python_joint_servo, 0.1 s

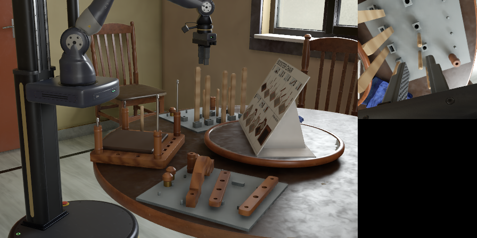R joints -30 42 70 0 68 -25, 513 261 254, 0 0 -100, -82 57 0, 28. Torso joints 546. Base. Camera 1184 -1517 535, -39 88 -27, 91 40 1
arm.servo_j([-0.523, 0.734, 1.222, -0.001, 1.187, -0.442])
arm.gripper.move(0.028)
torso.move(0.546)
base.move(0.000, 0.000, 0.000)

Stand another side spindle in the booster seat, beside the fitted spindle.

arm.servo_j([-0.537, 0.811, 1.239, -0.001, 1.087, -0.419])
